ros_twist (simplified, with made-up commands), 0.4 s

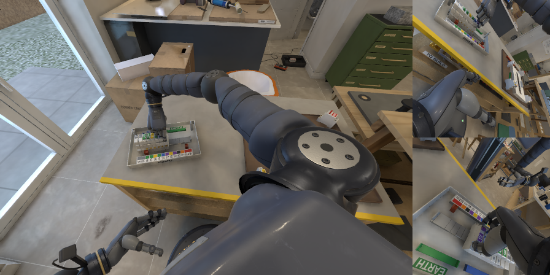R 563 -211 74, 2 2 -100, -84 54 -1, 25, tips 15 18 124, 15 73 125, 7 45 63, -11 43 56, -22 42 50. L 235 9 116, -60 -78 -18, -77 49 42, 96, tips 15 12 123, 21 -106 124, 4 -106 125, -13 -107 122, -28 -104 102. Base. Head -43 53. Camera 104 -51 636, 45 -41 -79, -68 -73 0

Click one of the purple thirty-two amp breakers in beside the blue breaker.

right_twist: {linear: {x: 0.000, y: 0.002, z: -0.041}, angular: {x: 0.00, y: 0.00, z: 0.00}}
right_gripper: {position: 0.011}
right_thumb: {thumb_x: 0.000, thumb_y: 0.000, thumb_z: 0.000}
right_index: {index_x: 0.000, index_y: 0.000, index_z: 0.000}
right_middle: {middle_x: 0.000, middle_y: 0.000, middle_z: 0.000}
right_ring: {ring_x: 0.000, ring_y: 0.000, ring_z: 0.000}
right_little: {little_x: 0.000, little_y: 0.000, little_z: 0.000}
left_twist: {linear: {x: 0.000, y: 0.000, z: 0.000}, angular: {x: 0.00, y: 0.00, z: 0.00}}
left_gripper: {position: 0.096}
left_thumb: {thumb_x: 0.000, thumb_y: 0.000, thumb_z: 0.000}
left_index: {index_x: 0.000, index_y: 0.000, index_z: 0.000}
left_middle: {middle_x: 0.000, middle_y: 0.000, middle_z: 0.000}
left_ring: {ring_x: 0.000, ring_y: 0.000, ring_z: 0.000}
left_little: {little_x: 0.000, little_y: 0.000, little_z: 0.000}
cmd_vel: {linear: {x: 0.000, y: 0.000}, angular: {z: -0.002}}
head: {pan: 0.00, tilt: 0.00}
